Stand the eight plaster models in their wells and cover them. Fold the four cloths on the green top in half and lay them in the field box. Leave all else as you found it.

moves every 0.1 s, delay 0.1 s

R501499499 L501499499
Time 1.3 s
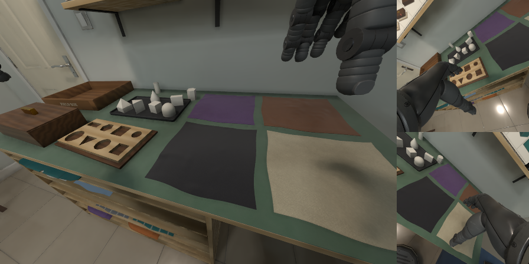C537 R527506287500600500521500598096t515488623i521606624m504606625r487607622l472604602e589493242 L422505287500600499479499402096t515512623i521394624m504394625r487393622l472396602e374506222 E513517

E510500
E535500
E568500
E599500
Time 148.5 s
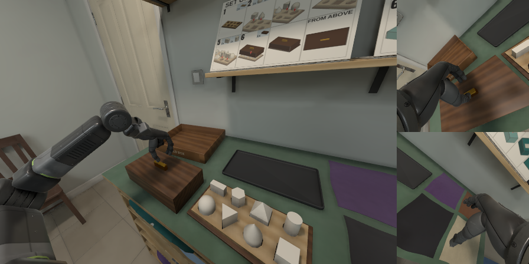C525 R615535256500600500556500583096t515488623i521606624m504606625r487607622l472604602e619533175 L455571359500600500441500420036t515479624i523428625m507428625r490460566l479461560e383558300 E534517

L485499505
L491499503
hold
hold
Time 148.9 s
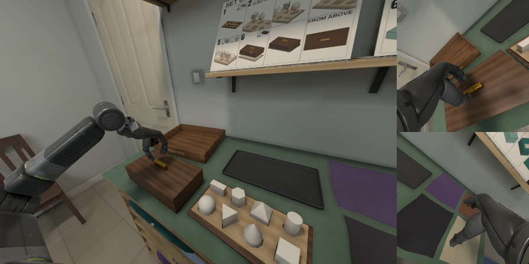C525 R615535256500600500556500583096t515488623i521606624m504606625r487607622l472604602e619533175 L451571360500600500441500419036t515479624i523428625m507428625r490460566l479461560e381558298 E534517

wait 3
L501499499
L502499499
hold
hold
L500500499m499501500
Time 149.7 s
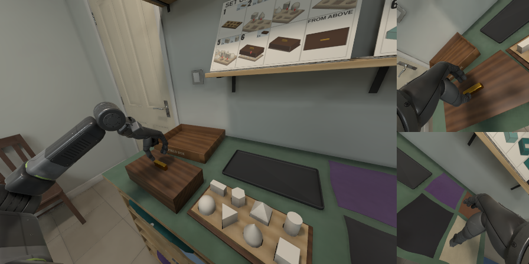C525 R615535256500600500556500583096t515488623i521606624m504606625r487607622l472604602e619533175 L451571360500600500441500419036t515479624i523428625m507428625r490460566l479461560e382558298 E534517

L500504498t500498500
L500508498t500493499i500503500m500503499r500500499l500500499
L500511498t500499500i501500500m500501500r499500500l500499500
L501514498t500493499i500503499m500504499r500500499l500500499e497505496
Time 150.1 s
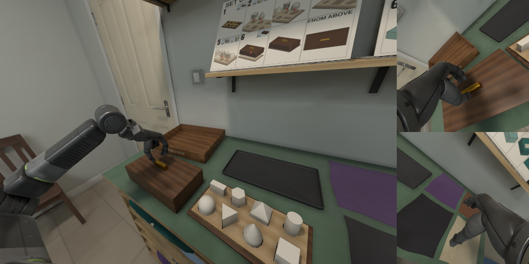C525 R615535256500600500556500583096t515488623i521606624m504606625r487607622l472604602e619533175 L451575359500600500441500419030t515475624i524429625m506430625r490460566l479461559e381559297 E534517

L501515499t500501500i500501500m500501500r500500501l500500501e497505496
L500515499t500497500i499502500m500501500r500500499l501500500e497504496
L500512499t501492498i499504499m500503499r500500497l500500498e497502496
L500510499t500501500i500499500m500499500r499500500l501500500e497501497
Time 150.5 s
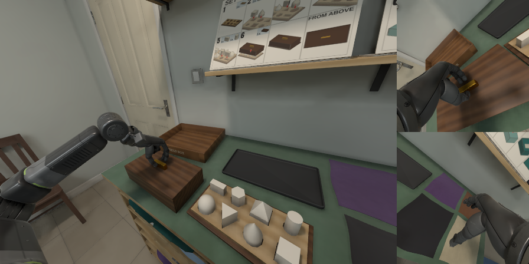C526 R615534256500600500556500583096t515488623i521606624m504606625r487607622l472604602e619533175 L451581359500600500441500419025t515472624i523431625m506432625r490460565l479461559e379560294 E534517

L500505499t500504501i501499501m500499501r500500501l500500501e498500499
Li501498501e499500500
hold
hold
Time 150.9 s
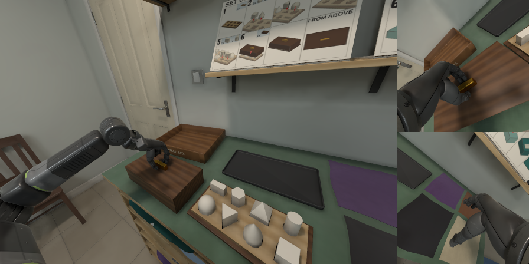C525 R615534256500600500556500583096t515488623i521606624m504606625r487607622l472604602e619533175 L451583359500600500441500419030t515476625i524431625m506431626r490460566l479461560e379561294 E534517

Lt500496500i500503500m500503500
Lt500494500i500505500m500505500
Lt500494500m500506500
Lt500495500i500505500m500506500
Lt500496500i500505500m500506500
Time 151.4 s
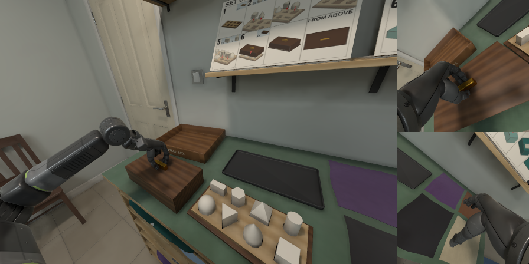C525 R615534256500600500556500583096t515488623i521606624m504606625r487607622l472604602e619533175 L451583359500600500441500419018t515469625i524436625m506437626r490460566l479461560e379561294 E534517

Lt500495500i500505500m500506500
Lt500495500i500505500m500506500
Lt500499499i500501500m500502499
Lt501486495i499506498m500507496r500500499l500500498
L500500499t503474489i497512495m499512493r500500497
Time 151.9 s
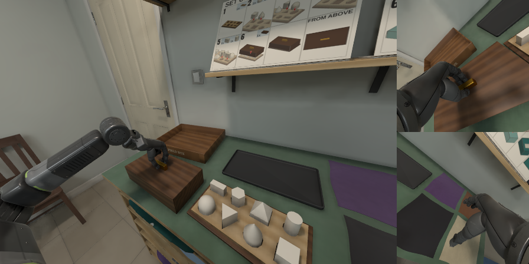C525 R615534256500600500556500583096t515488623i521606624m504606625r487607622l472604602e619533175 L451583359500600500441500419013t515468625i524439626m506440626r490460566l479461560e379561294 E534517

Lt504466484i497516493m499517491l501500497
Lr500500497
Lt504468485r500500497l501499497
hold
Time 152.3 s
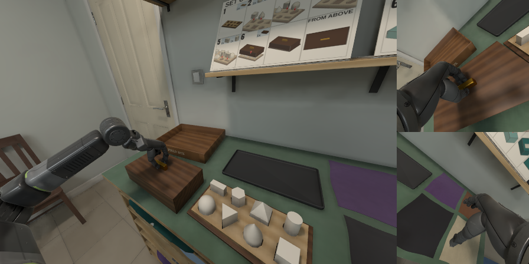C525 R615534256500600500556500583096t515488623i521606624m504606625r487607622l472604602e619533175 L451583359500600500441500419010t516466624i524441625m508441625r490460563l479461557e379561294 E534517

Lr500500497l500500498
Lr500500497l500500498
hold
Lr500499497l500499498
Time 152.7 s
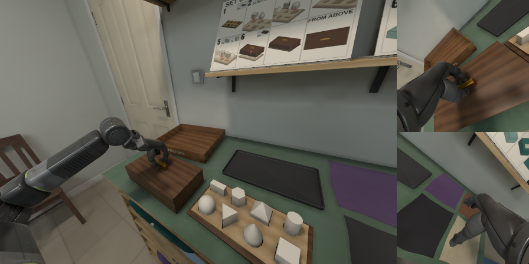C525 R615534256500600500556500583096t515488623i521606624m504606625r487607622l472604602e619533175 L451583359500600500441500419010t516466624i524441625m508441625r490460558l479460553e379561294 E534517

hold
hold
L501494499r500499499l500499499
L501490499
L500485500
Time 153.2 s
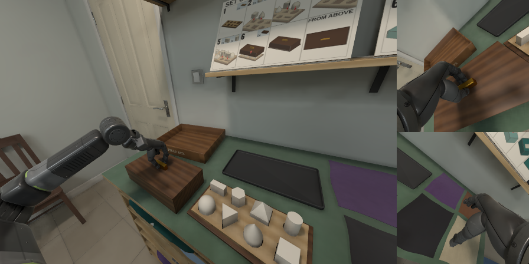C525 R615534256500600500556500583096t515488623i521606624m504606625r487607622l472604602e619533175 L451582359500600500441500419010t516466624i524441625m509441625r490458557l478459552e379561295 E534517

L500482500r499499499l500500499
L500479499
L501478499
L501478499
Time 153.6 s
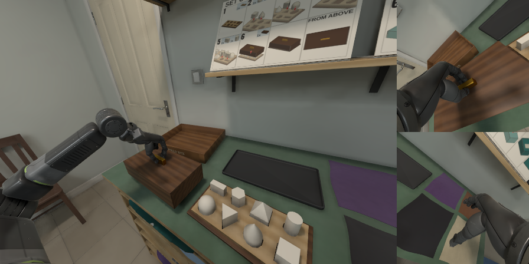C525 R615534256500600500556500583096t515488623i521606624m504606625r487607622l472604602e619533175 L451574359500600500441500419010t516466624i524441625m509441625r490458556l478459551e381559297 E534517

L501478498
L502478498
L504479496
L505481495
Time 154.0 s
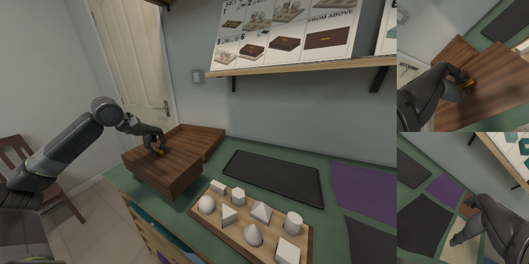C525 R615534256500600500556500583096t515488623i521606624m504606625r487607622l472604602e619533175 L452566358500600500441500419010t516466624i524441625m509441625r490458556l478459551e383557300 E534517

L506483495
L505485496
L504488496
L502493497
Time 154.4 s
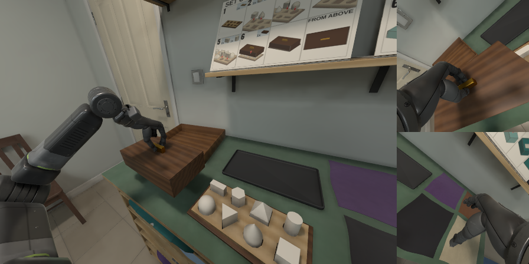C525 R615534256500600500556500583096t515488623i521606624m504606625r487607622l472604602e619533175 L454560357500600500441500420010t516466624i524441625m509441625r490458556l478459551e385555303 E534517

Lt504468485m497517491r500499500
hold
hold
L505497496
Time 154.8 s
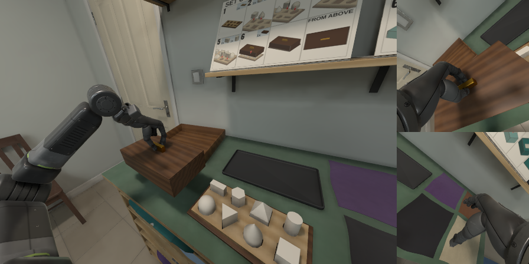C525 R615534256500600500556500583096t515488623i521606624m504606625r487607622l472604602e619533175 L454560357500600500441500420010t516466624i524441625m510441625r490457556l478459551e385555303 E534517

L510497493t504468485m495518491
L513497491500500501500
L514498490
L516498489t505468485m498516492
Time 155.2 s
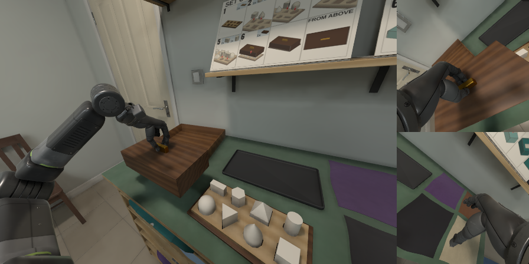C525 R615534256500600500556500583096t515488623i521606624m504606625r487607622l472604602e619533175 L459560354499600500441500420010t516466624i524440625m506442625r490457556l478459551e387554305 E534517

L517497488
L519497486e506493505
L520497486501500500500t503468485m502514493e506492505
L521497485501501500500
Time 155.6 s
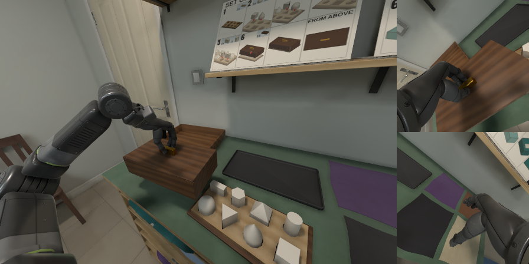C525 R616535257500600500556500583096t515488623i521606624m504606625r487607622l472604602e619533175 L467560349499600501441500419010t518466624i524440625m504443625r490457556l478459551e390552308 E534517

L522498484
L524498484t500468485
L524498484
L525497483
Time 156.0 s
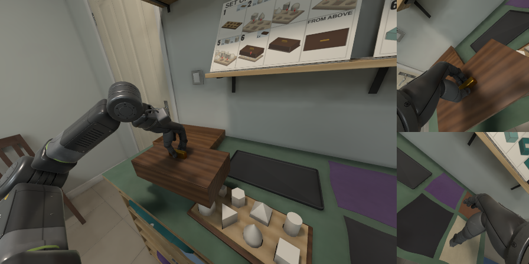C525 R615535257500600500556500583096t515488623i521606624m504606625r487607622l472604602e619533175 L477560343499600501440500420010t518466624i524440625m507442625r490457556l478459551e395548313 E534517

L525497482e517486511
L526498482
L526498482
L526498482
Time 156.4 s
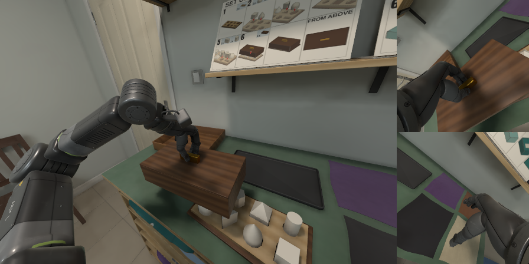C525 R615535256500600500556500583096t515488623i521606624m504606625r487607622l472604602e619533175 L488560335499600501440500420010t518466624i524440625m507442625r490457556l478459551e402543318 E534517

L527498481
L526498482t499468485i497515494m498515492
L526499482e525484509
L525499482500501500500
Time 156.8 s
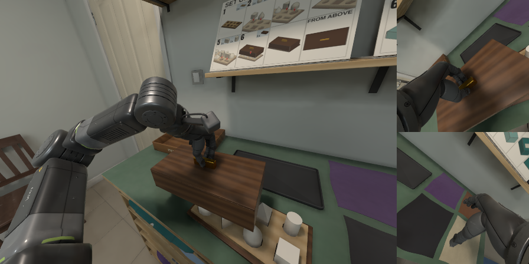C525 R615535256500600500556500583096t515488623i521606624m504606625r487607622l472604602e618533175 L500560328499600501440500420010t518466624i524440625m507442625r490457556l478459551e413536323 E534517

L524498482
L524498483
L522499484
L520500485
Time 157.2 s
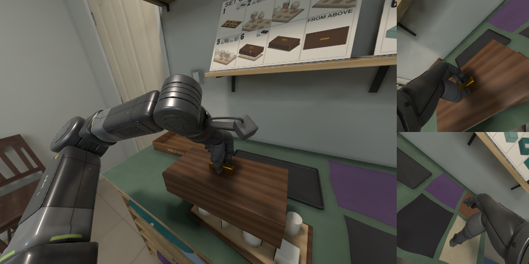C525 R615534256500600500556500583096t515488623i521606624m504606625r487607622l472604602e618533175 L511560321498600501440500420010t517466624i524440625m507442625r490457556l478459551e424531326 E534517

L519499487
L517499488
L515500489t498468485
L513501490e516492500
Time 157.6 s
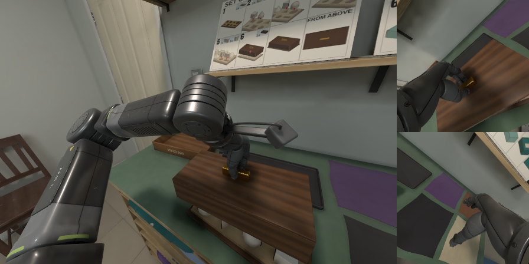C525 R615534256500600500556500583096t515488623i521606624m504606625r487607622l472604602e618533175 L519560316498600501440500420010t517466624i524440625m507442625r490457556l478459551e433528327 E534517

L511502492
L508504493
L506506494
L503504496
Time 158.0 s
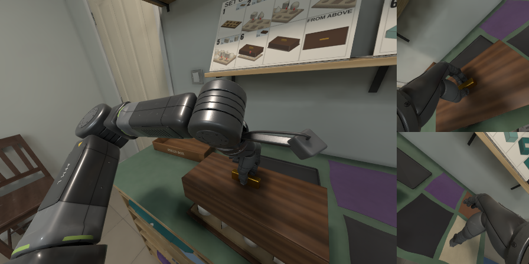C525 R615535256500600500556500583096t515488623i521606624m504606625r487607622l472604602e618533175 L523563313498600501440500420010t514465624i524441625m507440626r490457556l478459551e439526328 E534517

hold
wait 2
L499498500
Lt503469486i497513495m498518491
L498498501
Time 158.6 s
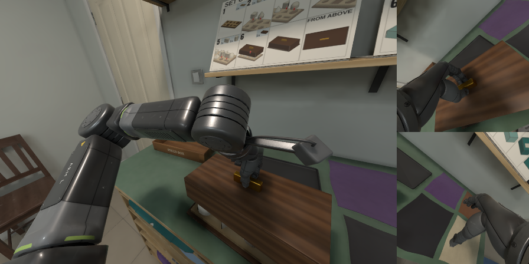C525 R615535256500600500556500583096t515488623i521606624m504606625r487607622l472604602e618533175 L523564313498600501440500420010t514465624i524441625m507440626r490457556l478459551e439526328 E534517

hold
hold
Li498515494m502516492
hold
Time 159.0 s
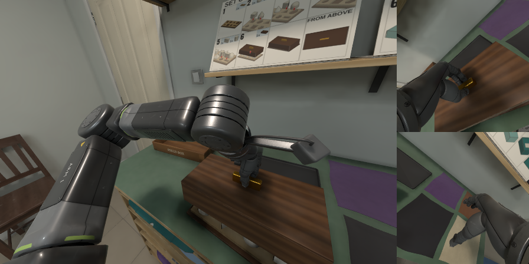C525 R615535256500600500556500583096t515488623i521606624m504606625r487607622l472604602e618533175 L523564313498600501440500420010t514465624i523440625m504441626r490457556l478459551e439527328 E534517

hold
L498499499501501500500m498517491
L498500498502502499500
L498501498503502499500
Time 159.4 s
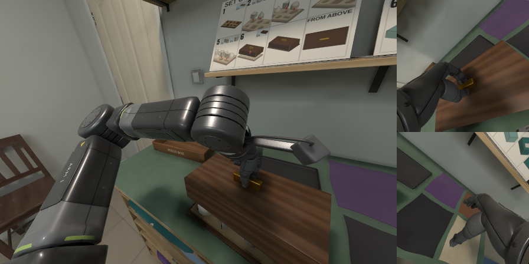C525 R615535256500600500556500583096t515488623i521606624m504606625r487607622l472604602e618533175 L523564313498600502439501421010t514466624i524441625m508440626r490457556l478459551e438527328 E534517

L498502498503502499500
L499503498
L499503499
L499503499
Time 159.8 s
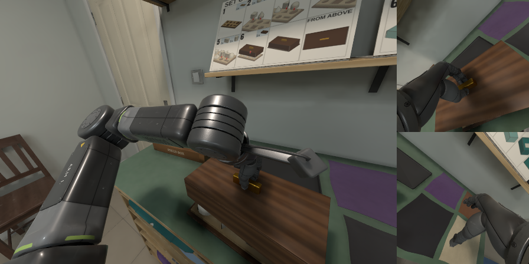C525 R615535256500600500556500583096t515488623i521606624m504606625r487607622l472604602e618533175 L523566312500600505437504422010t514466624i524441625m507440626r490457556l478459551e438528328 E534517

L498504500
L498504500
L499504499500500499500
L499504499
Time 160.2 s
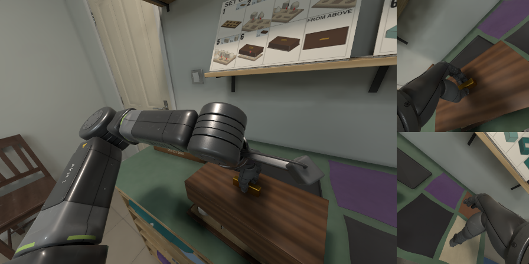C525 R615535256500600500556500583096t515488623i521606624m504606625r487607622l472604602e618533175 L523568313500600505437504422010t514466624i524441625m507440626r490457556l478459551e438529329 E534517

L499504500t504469486
L499503500
L499503499
L498503499
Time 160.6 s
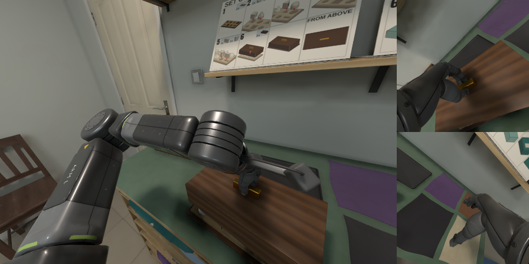C525 R615535256500600500556500583096t515488623i521606624m504606625r487607622l472604602e618533175 L523571313500600505437504422010t515466624i524441625m507440626r490457556l478459551e438530329 E534517

L498504499
L499504500
L499504500
L499504499
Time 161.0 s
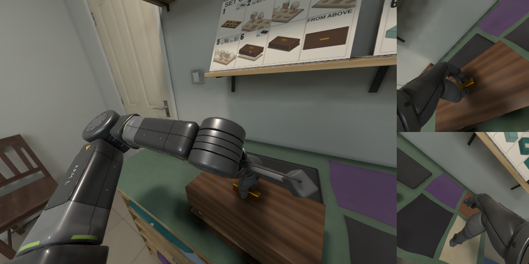C525 R615535256500600500556500583096t515488623i521606624m504606625r487607622l472604602e618533175 L523573313500600505437504422010t515466624i524441625m507440626r490457556l478459551e438532330 E534517

L499504499
L499503499
L499503500
L499503500m498518490e501499499
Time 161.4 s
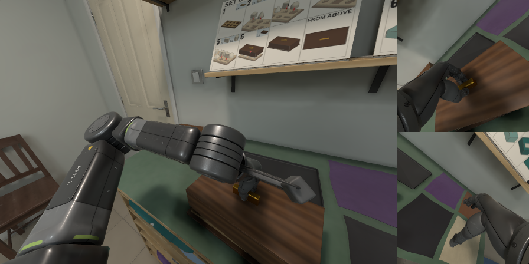C525 R615535256500600500556500583096t515488623i521606624m504606625r487607622l472604602e618533175 L523576312500600505437504422010t515466624i524441625m507440626r490457556l478459551e438533330 E534517

L499502499
hold
hold
hold
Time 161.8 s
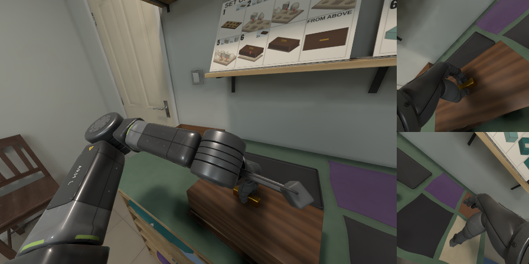C525 R615535256500600500556500583096t515488623i521606624m504606625r487607622l472604602e618533175 L523577313500600505437504422010t515466624i524441625m508441625r490457556l478459551e438533330 E534517

hold
Lt504468485m497518490
L498498500501499500500
hold
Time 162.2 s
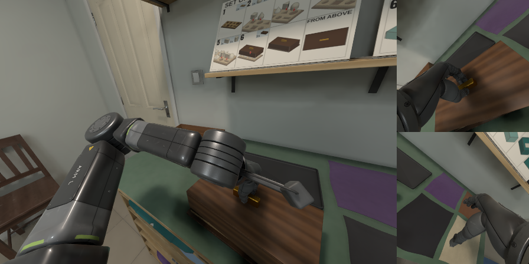C525 R615535256500600500556500583096t515488623i521606624m504606625r487607622l472604602e618533175 L523577313500600505437504422010t515466624i524441625m507440625r490457556l478459551e439533330 E534517

L499498500500499500500
L499498500500498500500m500516491
hold
L499498500500499500500
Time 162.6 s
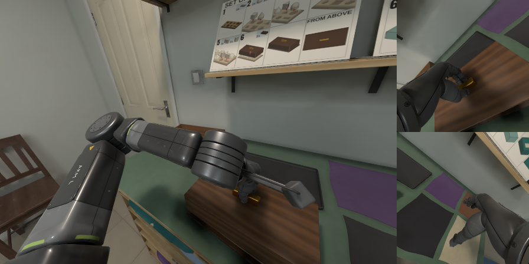C525 R615535256500600500556500583096t515488623i521606624m504606625r487607622l472604602e618533175 L523577313500600506439505421010t516466624i524441625m506441625r490457556l478459551e439532330 E534517

L499498500500498500500
hold
L499498499501498500500
hold
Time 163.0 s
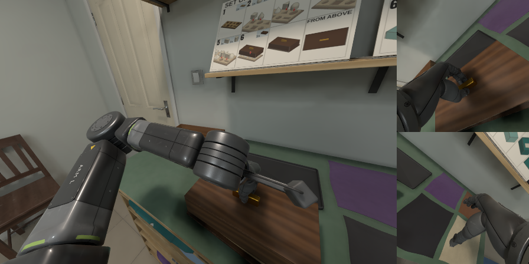C525 R615535256500600500556500583096t515488623i521606624m504606625r487607622l472604602e618533175 L523577313500600506441505419010t516466624i524441625m507441625r490457556l478459551e440532330 E534517

L498498499500499501500
L498498500500499500500
L499498500500499500500
L499499500500499500500
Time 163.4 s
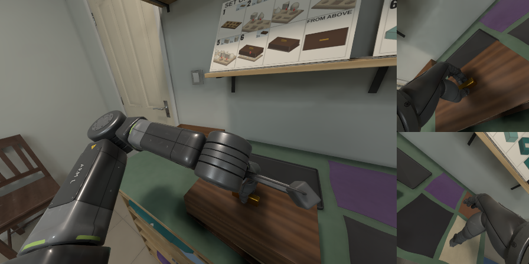C525 R615535256500600500556500583096t515488623i521606624m504606625r487607622l472604602e618533175 L523577313499600507443505418010t516466624i524441625m507441625r490457556l478459551e441532330 E534517

hold
hold
hold
hold
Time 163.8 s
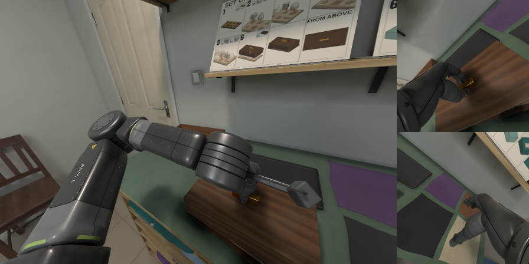C525 R615535256500600500556500583096t515488623i521606624m504606625r487607622l472604602e618533175 L523578313499600506443504418010t516466624i524441625m507441625r490457556l478459551e441532330 E534517

hold
L498497499
hold
hold
L499498499
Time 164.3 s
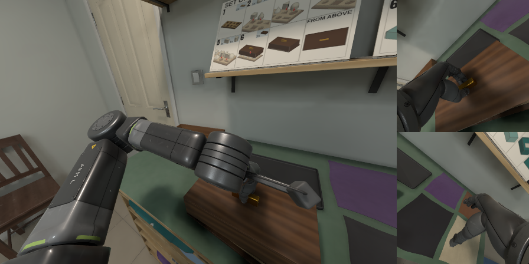C525 R615535256500600500556500583096t515488623i521606624m504606625r487607622l472604602e618533175 L523577313499600506443505418010t516466624i524441625m507441625r490457556l478459551e441531330 E534517

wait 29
L499498499500501500500
hold
L499499500
hold
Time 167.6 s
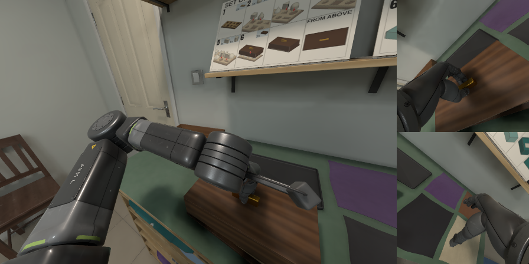C525 R615535256500600500556500583096t515488623i521606624m504606625r487607622l472604602e618533175 L523578313499600506442504418010t516466624i524441625m507441625r490457556l478459551e441532330 E534517

L499499500499501500500
hold
hold
L499498499500501500500
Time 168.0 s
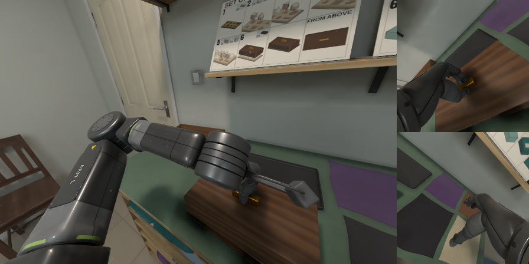C525 R615535256500600500556500583096t515488623i521606624m504606625r487607622l472604602e618533175 L523578313499600505442504419010t516466624i524441625m507441625r490457556l478459551e440532330 E534517

Lt502468485i498514494m498517492
L498498500500501500500
hold
L499498500499501500500i497512495m496518490
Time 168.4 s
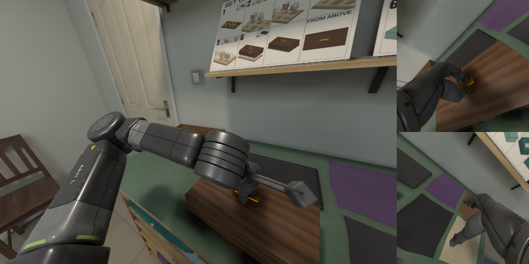C525 R615535256500600500556500583096t515488623i521606624m504606625r487607622l472604602e618533175 L523578313498600505440503420010t516466624i526441625m509441626r490457556l478459551e440532330 E534517

hold
Li496511496m498518491
Li496512495m503513494
Li496514495
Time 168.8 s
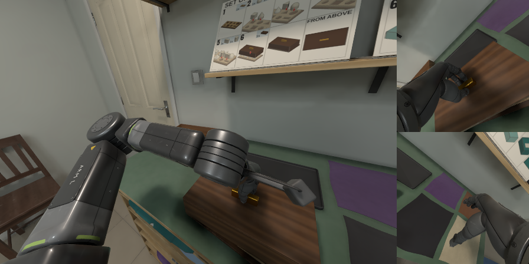C525 R615535256500600500556500583096t515488623i521606624m504606625r487607622l472604602e618533175 L523578313498600504440503420010t516465624i525440625m506441625r490457556l478459551e440533330 E534517

Li497515494m499516492
hold
Lt503472487m500514493
Lt502475490i498512496m500513494
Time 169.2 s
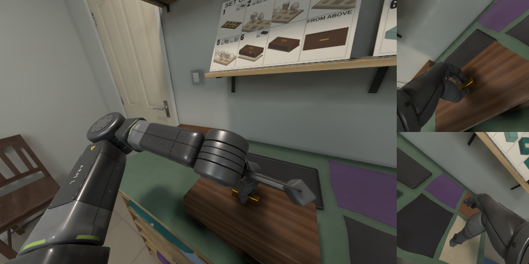C525 R615535256500600500556500583096t515488623i521606624m504606625r487607622l472604602e618533175 L523578313498600504440503420010t515465624i525440625m505441626r490457556l478459551e440533330 E534517

L499498499500500499500t502478492i498510497m500512495
L499498499499500499500t501479492i498509497m500511495
Lt501481493m499510495
L498497500499501500500i497508497
